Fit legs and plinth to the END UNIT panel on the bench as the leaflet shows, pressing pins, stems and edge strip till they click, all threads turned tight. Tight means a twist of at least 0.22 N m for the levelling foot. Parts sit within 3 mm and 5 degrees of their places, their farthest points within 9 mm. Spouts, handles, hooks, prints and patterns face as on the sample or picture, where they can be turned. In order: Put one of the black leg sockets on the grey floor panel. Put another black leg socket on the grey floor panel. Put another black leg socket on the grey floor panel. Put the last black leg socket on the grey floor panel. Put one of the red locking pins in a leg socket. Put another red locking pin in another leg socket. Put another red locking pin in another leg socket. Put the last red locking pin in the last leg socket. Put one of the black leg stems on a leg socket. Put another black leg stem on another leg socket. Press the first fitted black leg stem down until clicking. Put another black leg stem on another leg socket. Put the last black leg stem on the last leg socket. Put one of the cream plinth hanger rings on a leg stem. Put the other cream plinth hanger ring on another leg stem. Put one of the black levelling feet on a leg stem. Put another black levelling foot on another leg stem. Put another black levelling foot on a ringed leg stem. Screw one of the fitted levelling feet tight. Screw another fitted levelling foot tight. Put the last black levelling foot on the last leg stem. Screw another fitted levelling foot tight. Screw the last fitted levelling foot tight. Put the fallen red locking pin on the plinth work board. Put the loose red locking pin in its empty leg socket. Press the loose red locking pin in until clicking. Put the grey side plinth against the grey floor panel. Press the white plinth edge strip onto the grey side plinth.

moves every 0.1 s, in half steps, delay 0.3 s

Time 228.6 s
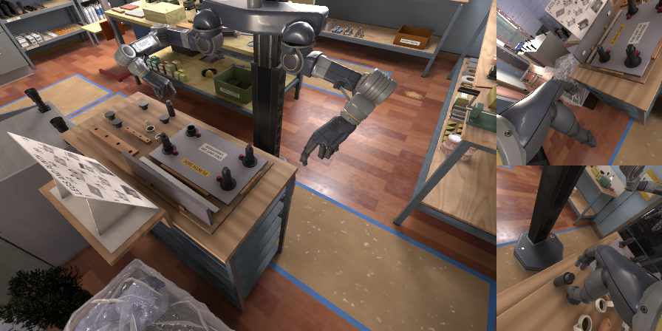C548 R394656505500600500599500490045t515517624i524576625m506576625r490540566l479539559e385611577 L550632382500600500592500540096t515512623i523394624m506394625r490460566l478461560e605618450

R502528501t500505500i500495500m501495500
R502524501i500495500m500495500
R500512503t500504500i500495500m500495500
Rt500503500i500495500m500495500
Rt500503500i500495500m500495500
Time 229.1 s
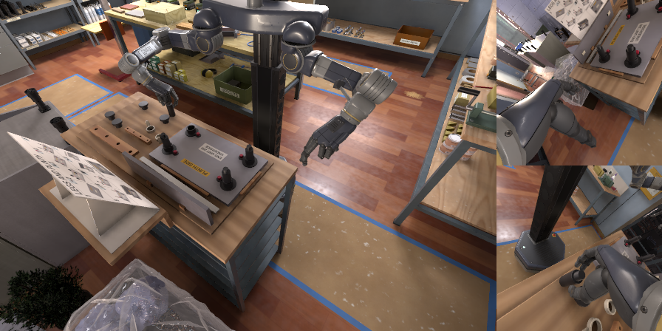C548 R395664506500600500600500490039t515520624i524573625m507573625r490540566l479539559e386615578 L550632382500600500592500540096t515512623i523394624m506394625r490460566l478461560e605617450

Rt500503500i500495500m500495500
Rt500504500i500495500m500495500
Rt500499500i500497500m500499500
Rt501517496i499493498m499492497r500500499l500500499
Rt503534488i498485495m499485493r500500497l500500497
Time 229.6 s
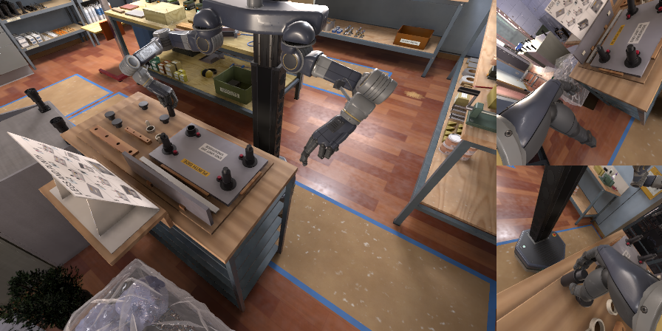C548 R395666506500600500600500490027t515524624i524566626m506566626r490540566l479539559e387616578 L550632382500600500592500540096t515512623i523394624m506394625r490460566l478461560e605617450

Rt505545479i497479491m499479489
Rt505542480r500500497l501500497
Rt505543479i496476490m499477488r500500497l501501498
Rl501501498
Rr500500497l500500498
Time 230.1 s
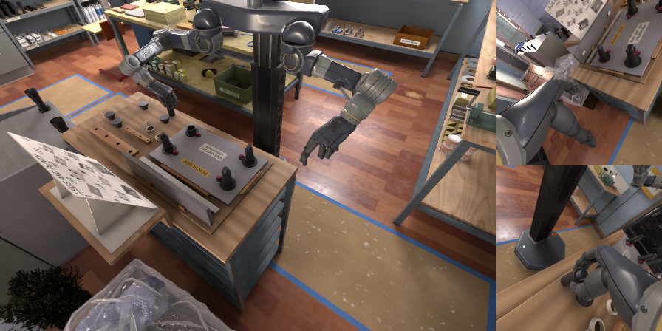C548 R395666506500600500600500490023t516526624i524564626m506564625r490540564l479539557e387616578 L550632382500600500592500540096t515512623i523394624m506394625r490460566l478461560e605617450

R500488500m505483492l500500498
R500474500i493475489r500500497l500500498
R503462500
R507456498500502500500t504541480i496472488m505481490r499501498l500501498e496476499
R514462493500510500500t497536483m505483491e497480497
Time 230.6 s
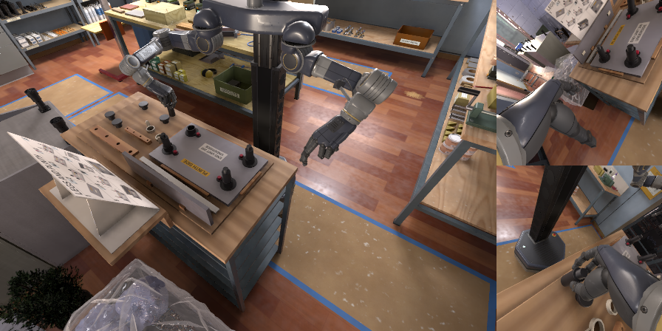C548 R395665506500600500600500490019t516528624i527564626m500559624r491540559l479540554e386615578 L550632382500600500592500540096t515512623i523394624m506394625r490460566l478461560e605617450

R521470484500518500500t491527489i501472490m505488494r500501498e498486499
R529476475500526500500t491526489i496474490m505489494r500501499l500501499e500490503
R537478468500528500500t494529489i496476491r500502499e498492499
R540484468500524500500i497478492e497494495
R536492470498520499500e497498495
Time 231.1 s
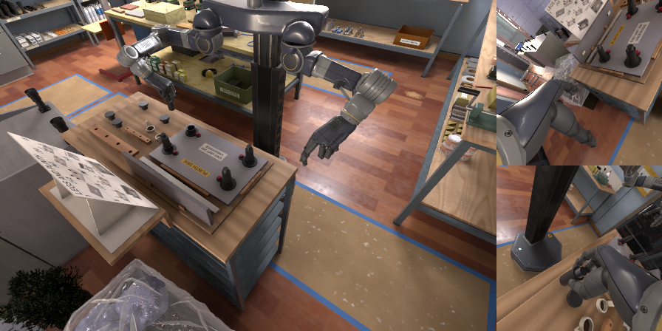C548 R397655503500600500599500483019t519529624i525567626m502560625r490541557l479541551e386611578 L550632382500600500592500540096t515512623i523394624m506394625r490460566l478461560e605617450

R529496475498520499500t503531488m500485493e499498502
R528498479500524500500
R533496473500530500500t506532488m499484493
R541494467498536499500t507532487m499483492
R545496462498538499500t508533487i494480492e497482495
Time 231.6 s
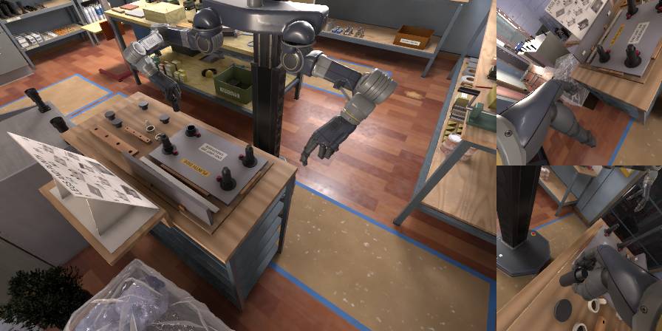C548 R407652495500600500592500461021t510527624i527563625m506564626r490543556l478542550e385609577 L550632382500600500592500540096t515512623i523394624m506394625r490460566l478461560e605617450

R547496459499538502500t508537484i494478491m500481491
R548496462499536502500t509541481i493476489m500479490
R545498465498534499500t509542479i493474488m500479489
R536498470498526499500i495474488e489470473
R525498479500520500500t505540482i501476491m499483492
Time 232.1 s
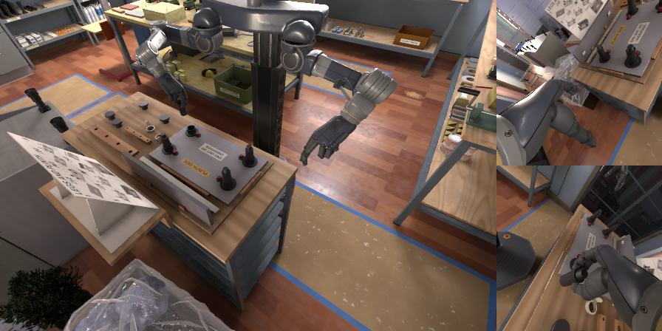C548 R418651485500600500575501433021t512527624i527563625m505563625r490543556l478542550e384605575 L550632382500600500592500540096t515512623i523394624m506394625r490460566l478461560e605617450

R515498489500512500500i497476490m497484492
R509498495498508499500t503532487i495480492m497488494
R506498499t505532487
Rm499487494
R500500500
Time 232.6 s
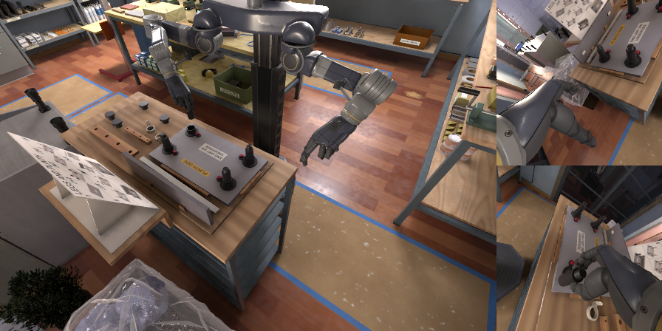C548 R426650477500600501558501419022t514526624i525564626m508562625r490543556l478542550e382597569 L550632382500600500592500540096t515512623i523394624m506394625r490460566l478461560e605617450

hold
hold
R500498503
hold
hold
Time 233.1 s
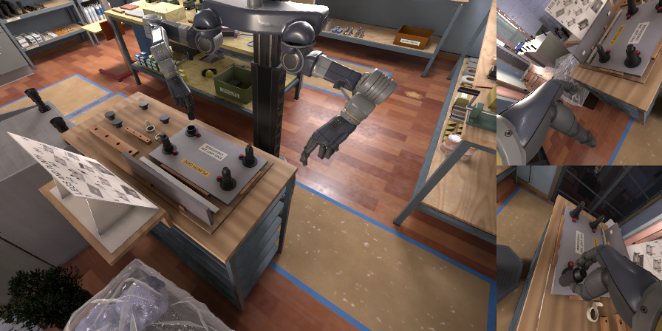C548 R427651477500600500557500418022t514526624i524564626m506562625r490543556l478542550e381597569 L550632382500600500592500540096t515512623i523394624m506394625r490460566l478461560e605617450

R500500503
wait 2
Rt506533488i496479492m500488495
hold
R500500500
R499500492
R500502482499502502500
R501504467497500503500
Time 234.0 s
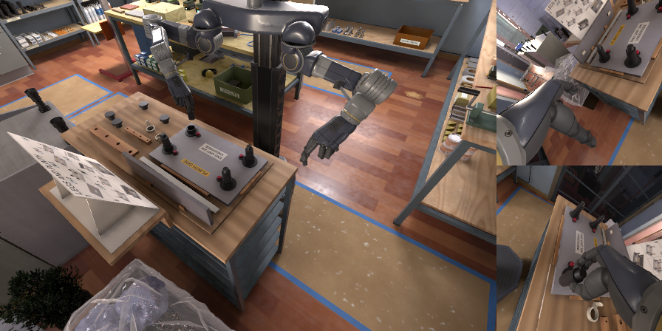C548 R427650477500600500557500418022t515526624i523564626m506561625r490543556l478542550e381597569 L550632382500600500592500540096t515512623i523394624m506394625r490460566l478461560e605617450

R501506459e484496450
R500510463497500500500e488496461
R499514476
R499518489
R500520497499500502500
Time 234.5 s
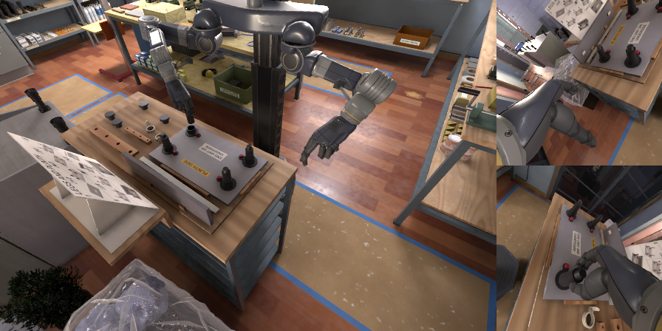C548 R427652470499600499557500418022t516526624i523564626m507561625r490543556l478542550e379597561 L550632382500600500592500540096t515512623i523394624m506394625r490460566l478461560e605617450

R500522503
R502524504
R500522503
R500520503
Rt504534487m499490496
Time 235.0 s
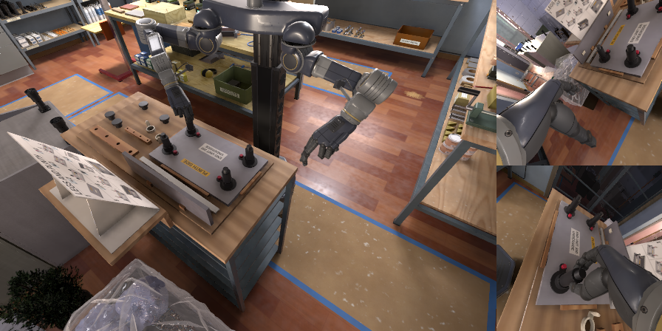C548 R427657466499600498556499417022t516526624i523564626m506561625r490543556l478542550e378598557 L550632382500600500592500540096t515512623i523394624m506394625r490460566l478461560e605617450

hold
R502502504t504537484i497477491m499487494
Rt505541481i497475489m500485493
Rt506545478i497473488m500483492
R500508503
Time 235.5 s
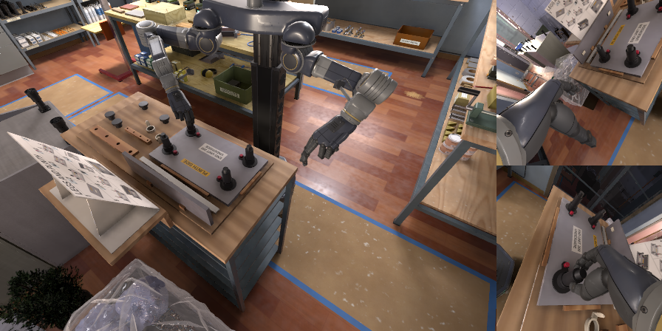C548 R427661466499600498556499417022t516526624i523564626m506561625r490543556l478542550e377601556 L550632382500600500592500540096t515512623i523394624m506394625r490460566l478461560e605617450

R500514503t506544478
R501520506i492473488m498485493
R501526506i492478491m498481489
R499530504e498506496
R497534503e498506496
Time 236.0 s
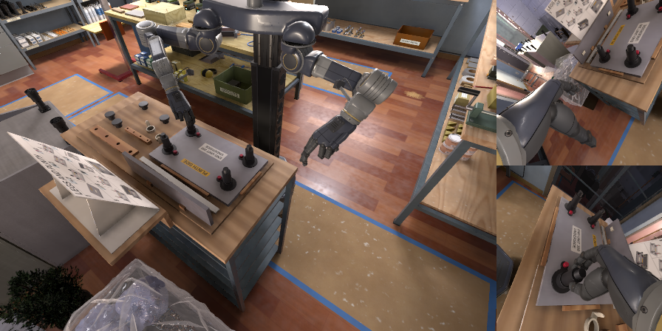C548 R426661465499600497556498417021t517526624i529563625m507560625r490543556l478542550e377601556 L550632382500600500592500540096t515512623i523394624m506394625r490460566l478461560e605617450

R499534502e498516496
Re498514496
R501522506m502485492
R502510507
R505502507
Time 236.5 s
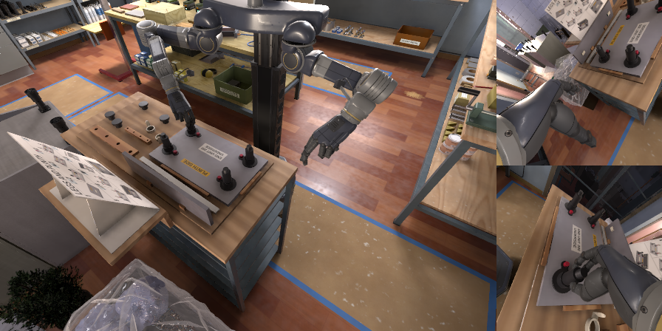C548 R426662465499600497556498417019t516526624i527563625m503557622r490543556l478542550e377601556 L550632383500600500592500540096t515512623i523394624m506394625r490460566l478461560e605617450

R511496512
R511492512
R508492509
hold
Rt500542480
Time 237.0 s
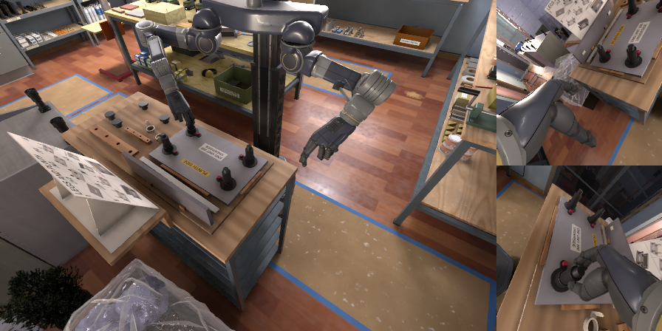C548 R426661465498600498556499417020t520527624i530565626m509558624r490543556l478542550e377600556 L550633382500600501592500540096t515512623i523394624m506394625r490460566l478461560e605617450

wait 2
R502494504
R500494503
Ri490474490m496482490
R500494503
hold
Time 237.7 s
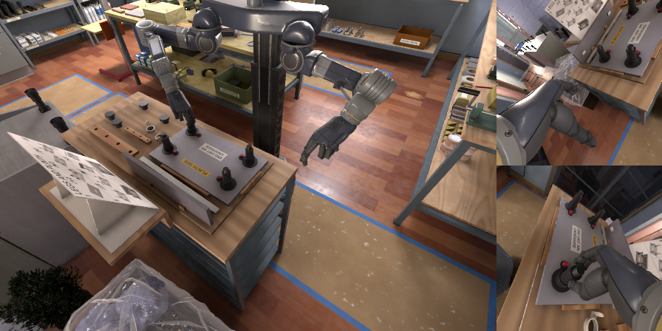C548 R426660465498600498556499417020t520528624i530566626m509559624r490543556l478542550e377600557 L550632382500600500592500540096t515512623i523394624m506394625r490460566l478461560e605617450

R502496504
Rt498532488i498479493m496486492
R502498504t499511497i500493498m499495498
R500500503t501499500i501500500m501501500
R502502504t501498500i500502500m502503501
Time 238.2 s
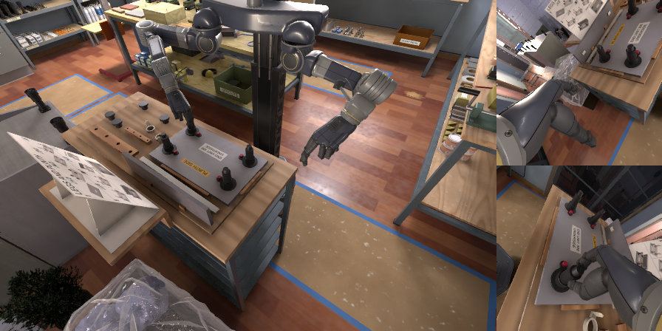C548 R426660465498600498556499417020t521528624i522566626m509559625r490543556l478542550e377600556 L550632382500600500592500540096t515512623i523394624m506394625r490460566l478461560e605617450

R505500507t501497500i500503500m502504500
R506500508t501497500i499504500m502505500
R506500508t497491500i500510499m501517500r500498504l500499503
Rt495494500i500506499m498518500r500499504
Rt495496500m498514500r500498507l501498506
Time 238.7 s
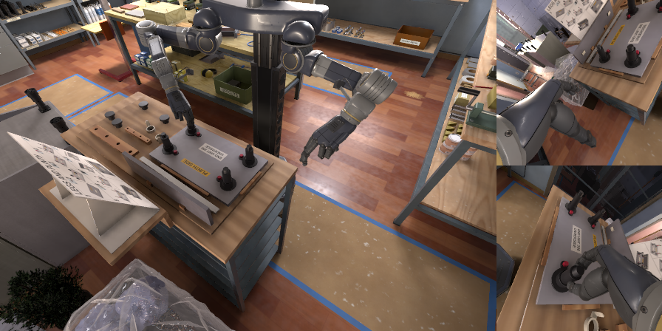C548 R426661465499600498556499417025t521524624i523569626m509561625r490543556l478542550e377600557 L550632382500600500592500540096t515512623i523394624m506394625r490460566l478461560e605617450

Rt497500500m498502500l500499503
Rt498500500i500499500m498497501r500500504
Rr500500502l500500502
Rr500500502
Rt499504500i500496500m500496500l501499503
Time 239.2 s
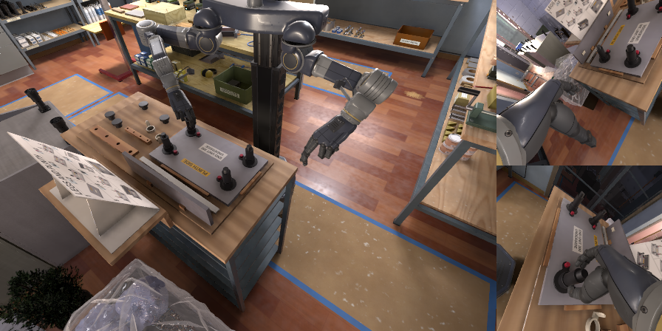C548 R427661466499600498556499417045t517518624i523576626m508579625r490540563l478540556e377600557 L550632382500600500592500540096t515512623i523394624m506394625r490460566l478461560e605617450

Rt499505500i500495500m500495500r500500501
Ri500494500m500495500r500500501
Rt500504500i500494500m500495500
Rt500504500i500494500m500495500
Ri500494500m500495500
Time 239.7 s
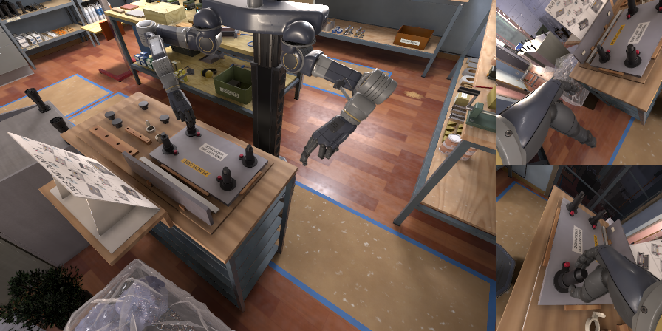C548 R427661466499600498556499417037t515521624i523572626m506573625r490540566l479539559e377600557 L550632382500600500592500540096t515512623i523394624m506394625r490460566l478461560e605617450

Rt500499500i500499500m500495500
Rm500495500
R500500503t501509498i500494498m500497498
Rt502526492i498486495m499490495r500500497l500501498
Rt503534488i498482494m499486493l501500497
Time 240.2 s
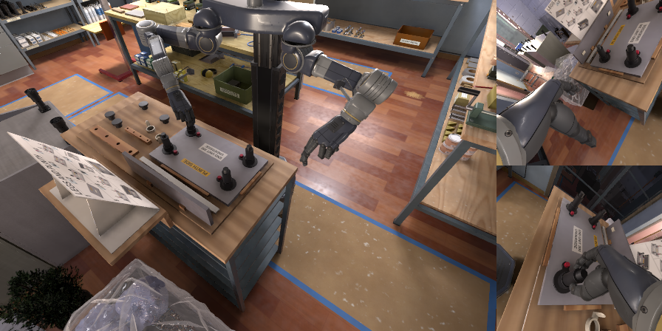C548 R427661466499600498556499417028t515523624i524566626m506566626r490540566l479539559e377600557 L550632382500600500592500540096t515512623i523394624m506394625r490460566l478461560e605617450

Rr500500497l501500497
Rr500500497l501501497
Rr500500497l500500498
Rr500500497l500500498
Rr500500497l500500498
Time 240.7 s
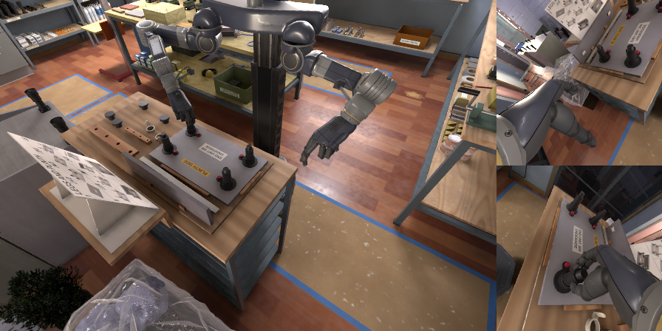C548 R427661466499600498556499417023t514526624i525565625m506564625r490540563l479539557e377600557 L550632382500600500592500540096t515512623i523394624m506394625r490460566l478461560e605617450

R500496503
R500494503t505531488i496482494r500501497l500501498
hold
Rt505534486i496479492m500484493l500501499
R499496502t506538483i497477491m500482492r499501499l500501499
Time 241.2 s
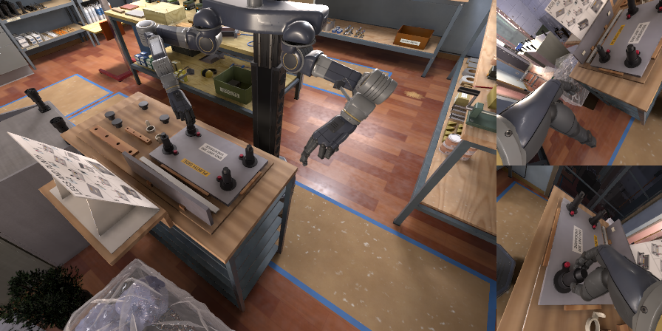C548 R427661466499600498556499417023t514526624i525565625m506564625r490540559l479540553e377600557 L550632382500600500592500540096t515512623i523394624m506394625r490460566l478461560e605617450

Rt506542480i497475490m499480490
Rt504533487i497481493m499485493
R500500503t501511497i497494498m499495498r501500500
R500502503t500499500i499501500m500501500l500499501
Rt500498500i499502500m500502500
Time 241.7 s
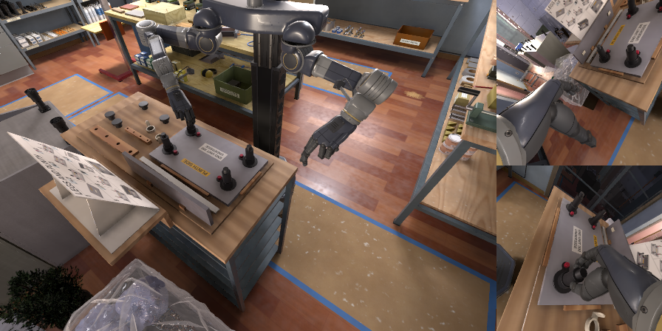C548 R427660466499600498556499417022t515527624i526565626m507564625r490542557l478541551e377600557 L550632382500600500592500540096t515512623i523394624m506394625r490460566l478461560e605617450

Rt500497500i499503500m500503500
Rt500497500i499504500m500504500
R500498503t500496500i499505500m500505500r500498502l501500502
R500486503t500489500i500511500m500512500r499499506l501499504
R500474503i500510500m500511500l500499503
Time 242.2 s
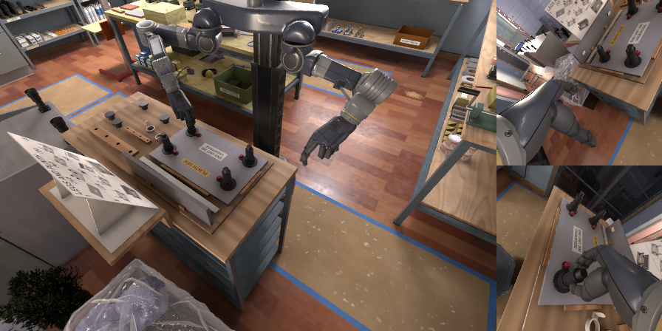C548 R427661466499600498556499417029t515524624i524568626m506567625r491542557l478540552e377600557 L550632382500600500592500540096t515512623i523394624m506394625r490460566l478461560e605617450

R499466504500502500500m500508500r499500503l501498503e503478503
R495460503500506500500r500500502l501499503e504472508
R486460504500516500500r500500502l500500502e506472518
R479464506500526500500r500500502e509468523
R474474509500532500500r500500502l500500501e513466529
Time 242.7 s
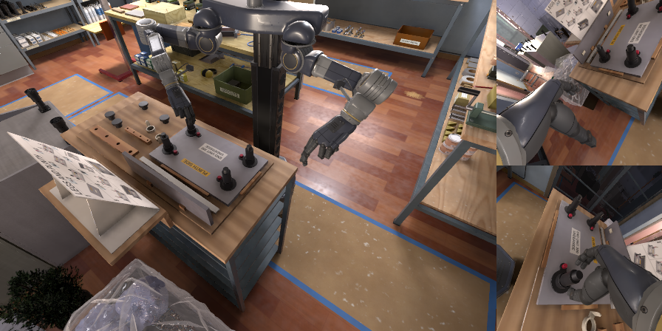C548 R427656466499600498556499417052t515513624i524580626m506580625r490540562l479539556e378598557 L550632382500600500592500540096t515512623i523394624m506394625r490460566l478461560e605617450

R468484510500534500500r500500502l501500502e514466530
R465494510501530498500e514476524
R467502509500524500500
R474506507500520500500
R481506507500518500500e501512511
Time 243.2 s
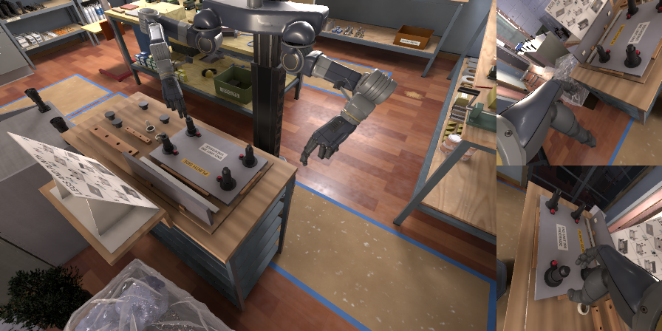C548 R421648468498600498534499406054t515512624i524581626m506581625r490540565l479538559e381589564 L550632382500600500592500540096t515512623i523394624m506394625r490460566l478461560e605617450

R481506507500524500500e499518510
R479508506500530500500
R478510508500534500500
R475508508500536500500
R471510510500538500500
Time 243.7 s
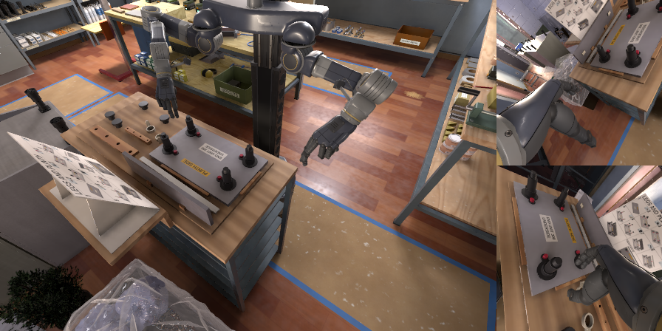C548 R414649469498600499513499401054t515512624i524581626m506581625r490540566l479539560e383589568 L550632382500600500592500540096t515512623i523394624m506394625r490460566l478461560e605617450

R468512510500538500500e495526503
R468512510498538499500e494532501
R467512509498538499500e495518496
R467512509500536500500
R468512510500536500500
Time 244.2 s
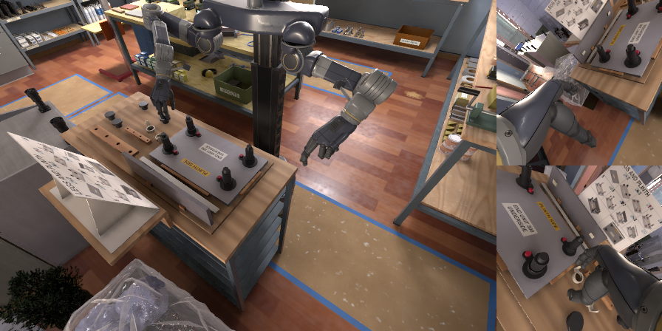C548 R406652471499600500479499402054t515512624i524581626m506581625r490540566l479539560e383589570 L550632382500600500592500540096t515512623i523394624m506394625r490460566l478461560e605617450

R468512510500538500500
R468512510500538500500
R467512509500538500500
R467512509500536500500e494500476
R468512510500536500500
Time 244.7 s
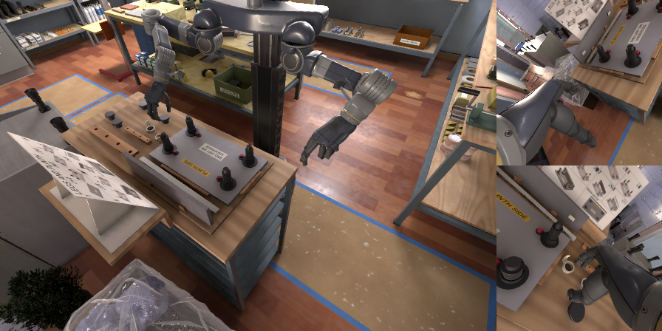C548 R397656473499600499446499416054t515512624i524581626m506581625r490540566l479539560e382593569 L550632382500600500592500540096t515512623i523394624m506394625r490460566l478461560e605617450

R468512510500538500500
R467512509500538500500
R467512509502536501500
R468514510502536501500
R468514510500536500500e493506474
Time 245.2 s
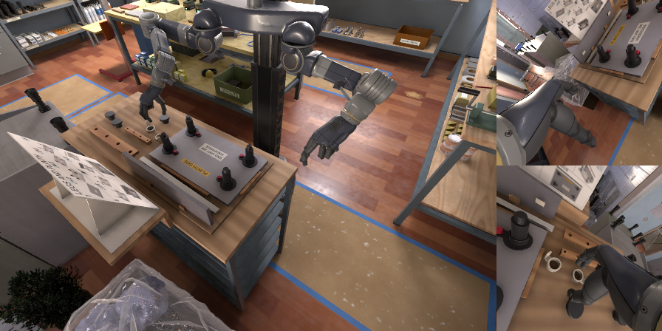C548 R388659475500600499420499441054t515512624i524581626m506581625r490540566l479539560e380595564 L550632382500600500592500540096t515512623i523394624m506394625r490460566l478461560e605617450

R470512508500536500500e492504478
R471510510500534500500e494508479
R478508508500526500500
R482506506500518500500
R489504504500512500500
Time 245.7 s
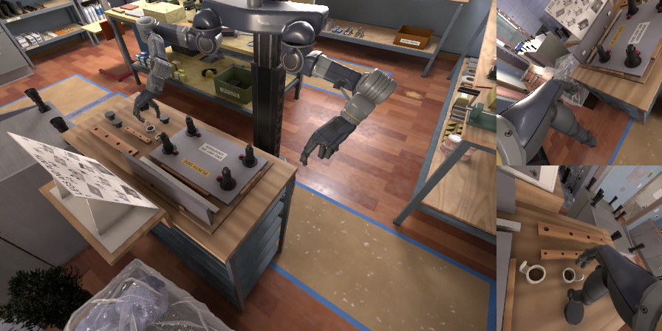C548 R379663477499600500404499472054t515512624i524581626m506581625r490540566l479539560e378598558 L550632382500600500592500540096t515512623i523394624m506394625r490460566l478461560e605617450

R495502503500508500500
hold
hold
R500498503500500500500
hold
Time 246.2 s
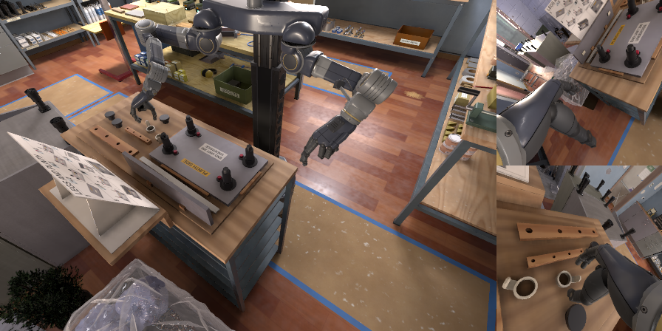C548 R374665478500600500401500489054t515512624i524581626m506581625r490540566l479539560e377600555 L550632382500600500592500540096t515512623i523394624m506394625r490460566l478461560e605617450

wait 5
R500512497
R501524493
R501528493
R501530496e497512487
R501532498
R502530501t500505501i500496500m500496500
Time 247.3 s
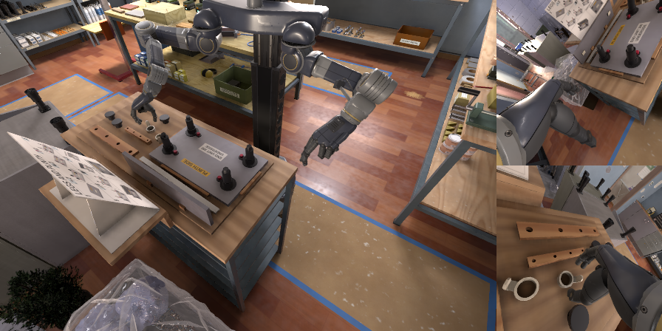C548 R374667477500600500401500489054t515512624i524581626m506581625r490540566l479539560e377601554 L550632382500600500592500540096t515512623i523394624m506394625r490460566l478461560e605617450

R500528503t500506501i500495500m500495500
R499524502t500505500i500495500m500495500
Rt500504500i500494500m500495500
R502502501t500504500i500494500m500495500
Rt500504500i500494500m500495500
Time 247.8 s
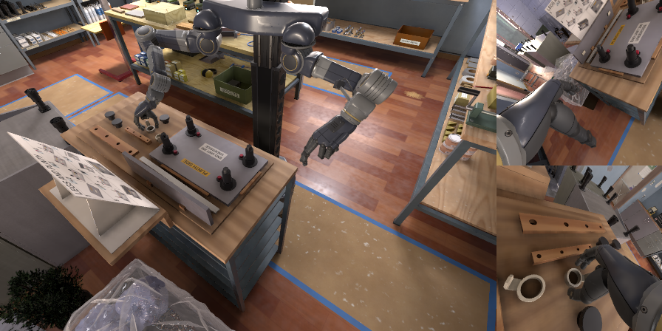C548 R374676476500600500401500489047t515515625i524578626m506578625r490540566l479539560e376606552 L550632382500600500592500540096t515512623i523394624m506394625r490460566l478461560e605618450

Rt500505500i500493500m500495500
R500500503t500499500i500499500m500498500
Rt501509499i499495499m500497499r500500499l500501499
R500500503t501517497i499492498m500495498r500500497l500500498
Rt502523494i499489497m500492497l501500497
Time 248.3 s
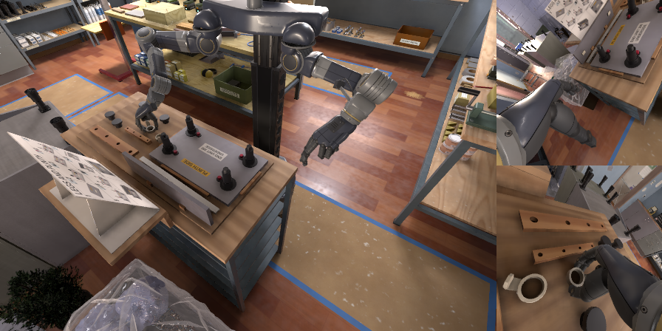C548 R374677476500600500401500489037t515519625i524570626m506571626r490540566l479539560e376607552 L550632382500600500592500540096t515512623i523394624m506394625r490460566l478461560e605618450

Rr500500497l501500497
Rt502522495i498487497m499490497r500500497
R500496503r500500497l500500498
R500486503r500500497l500500498
R500474500
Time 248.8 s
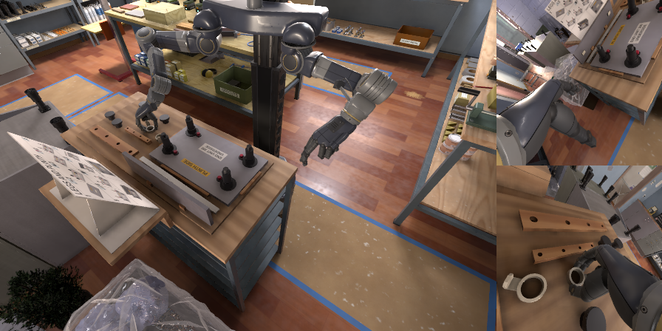C548 R374677476500600500401500489034t515521624i524570626m507570625r490540563l479539557e376607552 L550632382500600500592500540096t515512623i523394624m506394625r490460566l478461560e605618450

R503462500t502522494r500501497l500501498e501474496
R508454496500498500500
R521450484500488500500
R537448468500478500500r499501498l500501499
R550442456500470500500e497472469
